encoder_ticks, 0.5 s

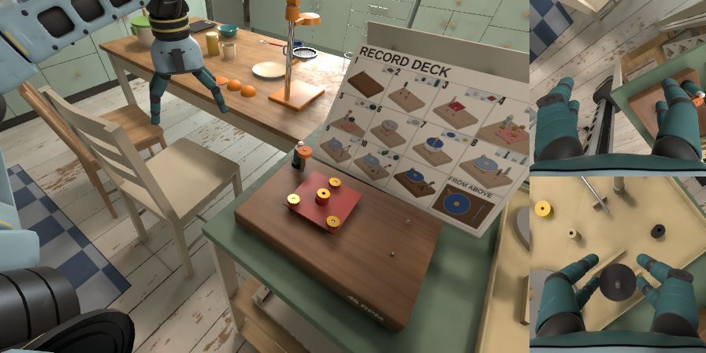R joints 114 39 -126 80 -73 105 81, 470 -329 98, -37 -34 -86, -67 74 -1, 49, tips 19 -33 131, 19 33 131, -19 34 131, -19 -34 131. L joints 126 65 -108 90 -76 105 -20, 468 379 214, -1 1 -100, 71 -70 -1, 112, tips 19 66 131, 19 -66 131, -19 -66 131, -19 66 131. Torso joints 650. Base. Camera 126 37 492, 62 31 -72, 45 -89 0
3351,2492,620,2963,1218,3239,2966,49,19,-33,131,19,33,131,-19,34,131,-19,-34,131,3480,2789,817,3073,1189,3241,1817,112,19,66,131,19,-66,131,-19,-66,131,-19,66,131,650,0,0,2048

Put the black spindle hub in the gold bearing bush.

3412,2389,700,3239,1058,3134,2617,49,19,-33,131,19,33,131,-19,27,130,-19,-27,130,3480,2789,818,3073,1189,3242,1817,112,19,66,131,19,-66,131,-19,-66,131,-19,66,131,650,0,0,2048
